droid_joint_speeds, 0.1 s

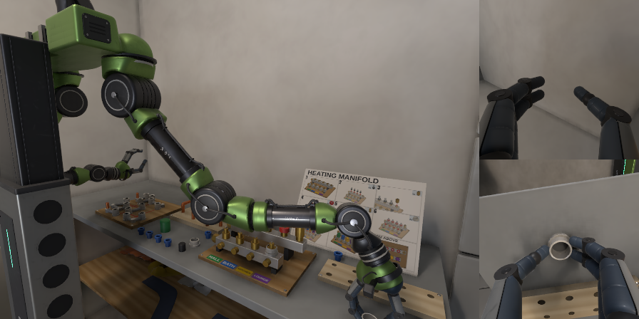R joints 74 36 60 -13 -61 -158, 244 -851 24, 0 5 -100, 5 100 5, 29, tips 0 -23 146, 12 23 147, -12 23 146. L joints 0 -50 142 2 -15 -2, 394 220 285, 88 0 47, 47 0 -88, 44, tips 0 31 145, 12 -30 147, -12 -30 147. Torso joints 645. Base. Camera -349 -887 481, 81 56 -17, 57 -82 0

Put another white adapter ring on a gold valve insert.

[0.00, 0.00, 0.00, 0.00, 0.00, 0.00, 0.93, 0.000, 0.075, -0.047, 0.000, -0.066, -0.033, 0.000, -0.066, -0.031, 0.01, 0.00, 0.00, 0.02, 0.00, -0.02, 0.65, 0.000, 0.000, 0.000, 0.000, 0.000, 0.000, 0.000, 0.000, 0.000, 0.000, 0.000, 0.000, 0.00]
